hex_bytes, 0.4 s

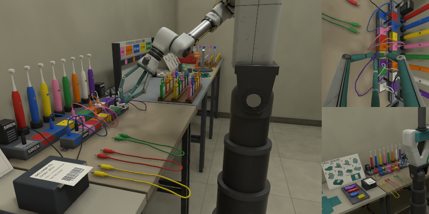R -151 279 962, -59 78 -20, -65 -32 69, 9, tips 0 -12 198, 7 4 198, -11 7 200. Base. Camera 391, 0 31 95, 100 1 0

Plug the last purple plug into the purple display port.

7D08D784B6006D9ACDFFF800800800800800800800800800800800800
